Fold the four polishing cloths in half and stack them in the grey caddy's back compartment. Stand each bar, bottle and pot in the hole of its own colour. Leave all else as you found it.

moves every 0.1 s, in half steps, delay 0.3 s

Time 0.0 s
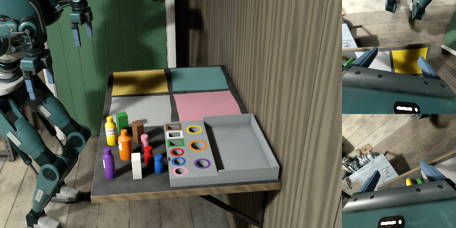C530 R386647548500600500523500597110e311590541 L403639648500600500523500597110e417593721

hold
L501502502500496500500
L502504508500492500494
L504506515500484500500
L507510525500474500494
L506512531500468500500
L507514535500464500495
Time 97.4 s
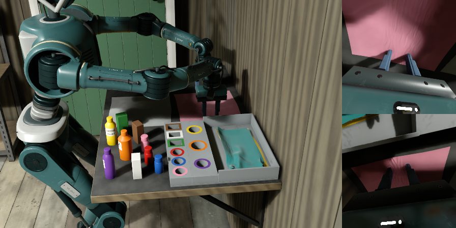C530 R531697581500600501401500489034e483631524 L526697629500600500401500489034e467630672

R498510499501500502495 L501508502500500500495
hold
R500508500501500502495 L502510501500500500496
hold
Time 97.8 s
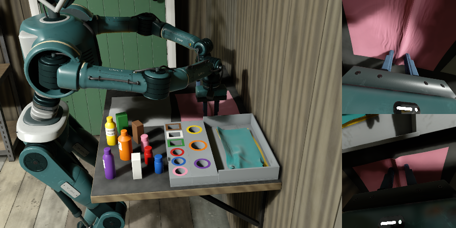C530 R531697581500600500401500489026e483631524 L526697629500600500401500489026e467630672

R500510500498500501496 L500508500500500500495
hold
R500510500501500502495 L500508500500500500495
hold
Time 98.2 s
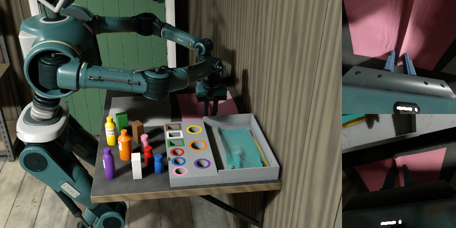C530 R531697581500600501401500489018e483631524 L526697629500600500401500489018e467630672

R498508499501500502496 L501510502500502500496
hold
R500510500500498500497 L501508502500500500497
hold
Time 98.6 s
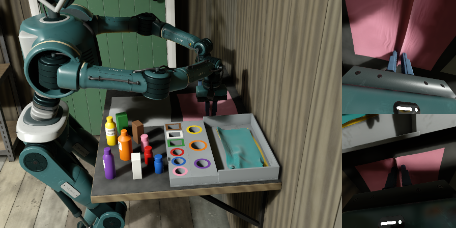C530 R531697581500600501401500490010e483631524 L526697629500600500401500489009e467630672

R499510498501500502495 L501508502500500500495
L500510500
hold
hold
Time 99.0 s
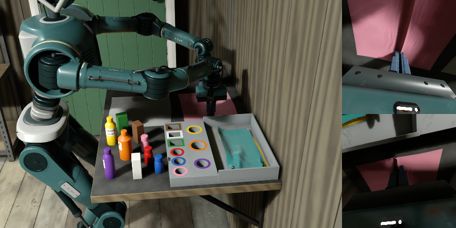C530 R531697581500600501401500489003e483631524 L526697629501600500401501490002e467630672

hold
hold
L500508500
hold
R498508499
L500510500
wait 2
L500508500
R500504500498500501500 L500504500
R500500500 L500500500
R500494500 L500492500
R500484500 L500482500
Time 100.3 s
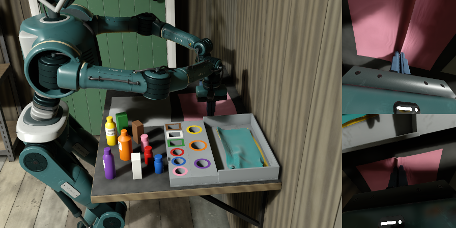C530 R531697581500600501401500489002e483631524 L526697629500600500401500490002e467630672

R500474500 L500474500
R500466500499500498500 L500466500499500498500
R502460501499502496500 L502460499
R502454501498502494500 L502454501501500496500
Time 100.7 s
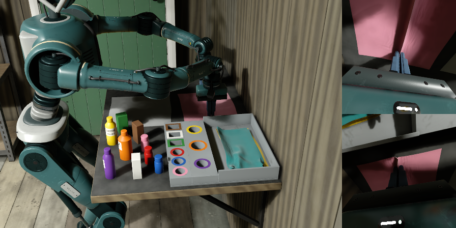C530 R531695581500600500401500489002e483630524 L526695629500600500401500490002e467629673

R500452500500500494500 L502452501500500494500
R502448499500500494500 L500448500500500494500
R502446499500500494500 L502444499500500494500
R502444501500500494500 L502444499500500494500
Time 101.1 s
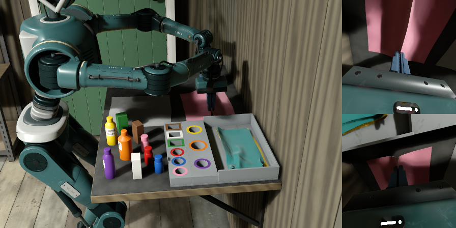C530 R532687581502600500401502490002e484626523 L527687629502600500401502490002e467625674

R502446499500500494500e502468491 L502446499500500494500
R502446499500500494500e500464492 L502446499500500494500e499482502
R502446499500500494500 L502446499500500494500e494474508
R502446501500498494500 L501448502500500494500
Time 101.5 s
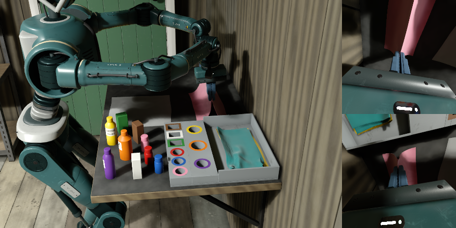C530 R532676581507600500401507490002e484621520 L527676629507600500401507490002e466620676

R504448499500498492500 L504446499502500491500
R506452492502498491500 L504452491502498491500
R510458483501498489500 L506458482501496489500
R516466473503498487500 L509466473503496487500
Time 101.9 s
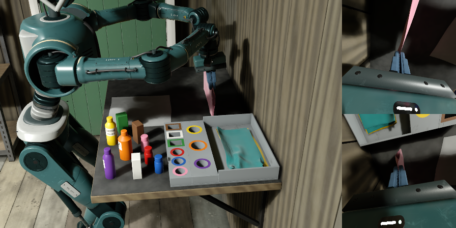C530 R533664582512599501401512490002e484614519 L527664629512599501401512490002e465614678

R520474466502496485500 L513474463502496485500
R526484456504494482500 L516484452504494482500
R531490446505492480500 L518490444505492480500
R534496439505490478500 L521496437505492478500
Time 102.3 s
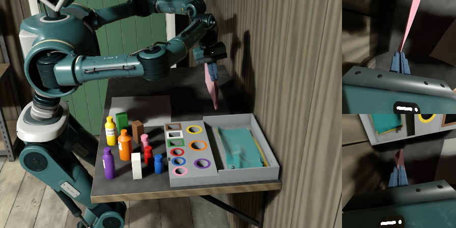C530 R535655578520598502403520488002e483610514 L529655625520598503403520488002e465610676

R537498435504490476500e479504435 L521496432504490476500
R537498435504490476500 L521498432504490476500
R533496437505490478500 L520496435505490478500
R532496442503492481500 L517496440503492479500
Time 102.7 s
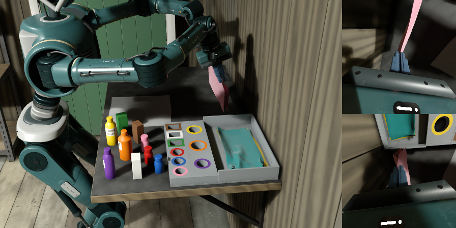C530 R541652568533594506407533484002e480611503 L533652614532594507407533484002e469608669

R529498447504494482500 L515498446503492481500
R524498457504494484500 L513500455502494485500
R518498466503494487500 L511498464501496489500
R513498478502496491500 L508498475502496491500
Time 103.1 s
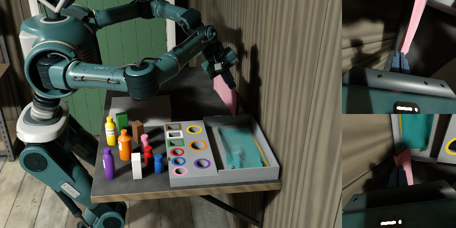C530 R548652554547588512415548479002e475613490 L537652600546588513415548479002e472607657

R509500487500498494500 L504500484500498494500
R504500493
hold
R500500500 L500500500
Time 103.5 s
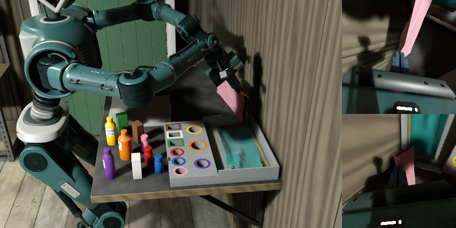C530 R553651547554583516421556476002e472615484 L540652592553583516420556477002e473607649

hold
B500500499
B500499491
B501498475
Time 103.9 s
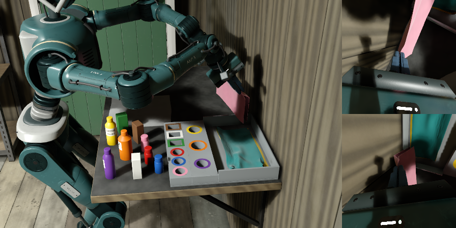C530 R553652546555582516421557476002e471615483 L540652592555582516421557476002e473607648

B502496457
B502495444
B502494440
B502495447
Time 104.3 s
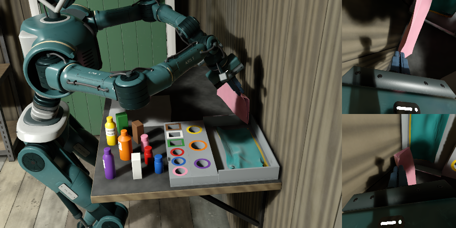C530 R552651541555582514421557479002e468615480 L540652587555582514420557479002e476607646

B502496460
B501498480
hold
hold
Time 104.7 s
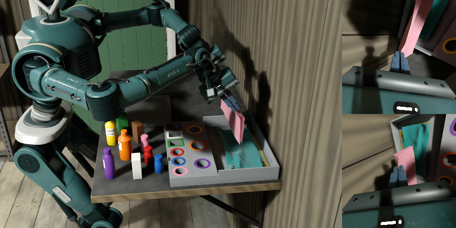C530 R544651512557582505418557492002e452615466 L540652560556582505418557492002e486607628

hold
hold
hold
hold
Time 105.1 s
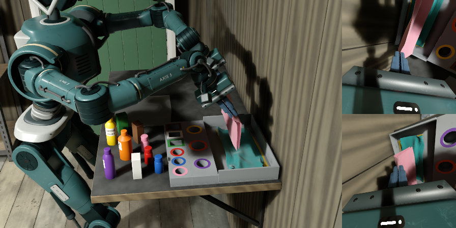C530 R542652507557582503418557495002e448615464 L539652554557582503418557495002e488607624

hold
R503500497 L503500497
R507502496 L507502496499500498500
R513504493501500498500 L513502493
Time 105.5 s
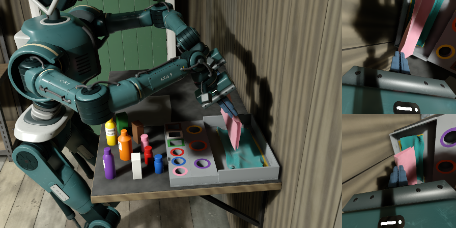C530 R542652507557582503418557495002e448615464 L539652554557582503418557495002e488607624

R517504487501500496500 L516504490501500496500
R524504481500500494500 L523504484501500496500
R528508482500500494500 L528508480500500494500
R531512484500502494500 L531510484500500494500
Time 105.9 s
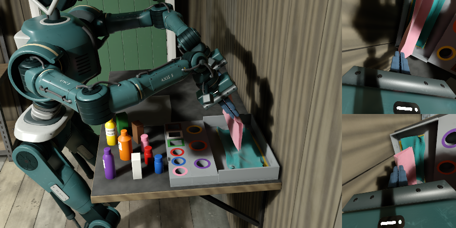C530 R543652506557582503418557495002e448616464 L541652553557582503418557495002e488607623

R531512486500500494500 L529512486500500494500
R532514489500500494500 L530514490500500494500
R530516494500500494500 L530518494500500494500
R529520499 L531520498500500494500
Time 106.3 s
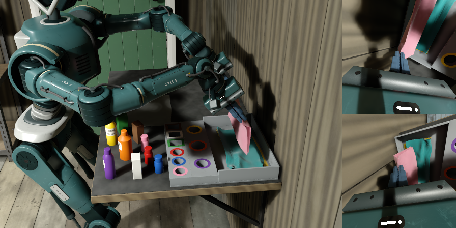C530 R549654502561580503421561495002e449617465 L546654550560580503420560495002e487609618

R529520499501500496500 L529520501500502494500
R527518501501500496500 L525518502501500496500
R527518501501502496500 L525518502501500496500
R525514502501502496500 L523514502
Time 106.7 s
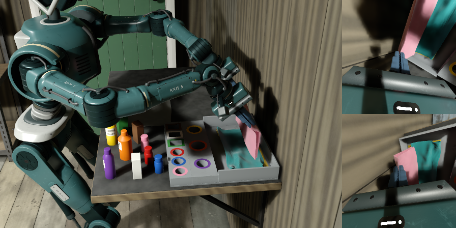C530 R556657501563577504423564495002e452620468 L553657548563577504423563495002e486611614

R523512500499500496500 L521512503499500496500
R519510501 L521510501
R519512501499500498500 L519512501
R515510500 L515510500
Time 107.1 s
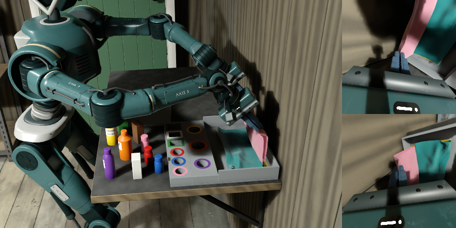C530 R561661501565575504425566496002e455622471 L558661549565576504425565496002e486614612

R510508499 L511508501501500498500
R506508500 L506510500
R502510499 L502512499
R496512499499500498500 L496512499
